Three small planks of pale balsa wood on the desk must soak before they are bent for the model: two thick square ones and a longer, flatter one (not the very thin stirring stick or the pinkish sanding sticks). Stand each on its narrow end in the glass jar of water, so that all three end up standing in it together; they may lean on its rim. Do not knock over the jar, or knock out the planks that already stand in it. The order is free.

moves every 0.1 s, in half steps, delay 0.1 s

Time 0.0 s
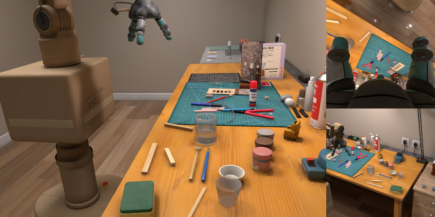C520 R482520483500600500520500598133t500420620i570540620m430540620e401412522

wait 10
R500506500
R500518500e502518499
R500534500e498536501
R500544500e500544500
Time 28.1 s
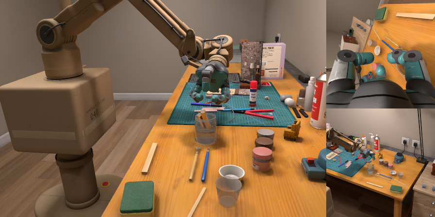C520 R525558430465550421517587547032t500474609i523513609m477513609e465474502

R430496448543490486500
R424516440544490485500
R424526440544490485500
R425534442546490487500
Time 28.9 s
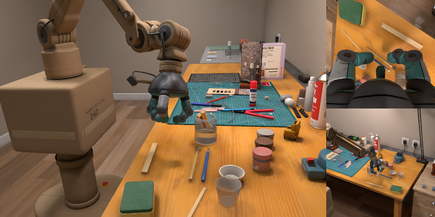C520 R495568406488594467520535592033t500473610i523513610m476514609e441456482

R451538457535492490500
R458536464530494489500
R463532470525496490500
R473526478519496495500
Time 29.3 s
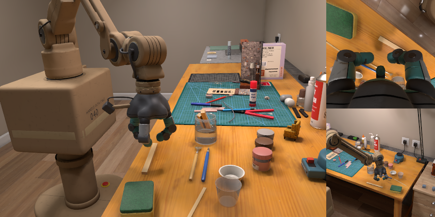C520 R485577397497600491516509598033t500473610i523513610m476514609e435463470

R480522485513498497500
R487516490
R492512493503500500500
hold
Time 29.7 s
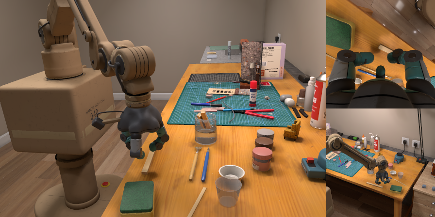C520 R481581394500600500515500599033t500473610i523513610m476514609e432468464

hold
hold
hold
R500516500499498498500
R502532499
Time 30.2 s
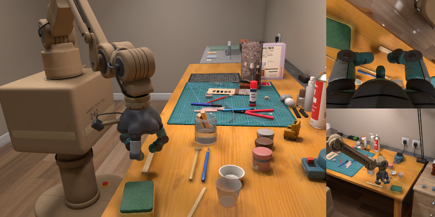C520 R480582394499600500514500599033t500473610i523513610m476514609e433469464

R502540499
R501542502
R500536500
R500528500
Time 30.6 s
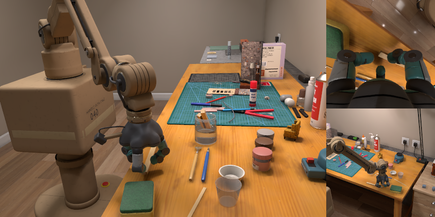C520 R481591394500600500514500599033t500473610i523513610m476514609e434474462

R500520500
R500512500
hold
R498500501
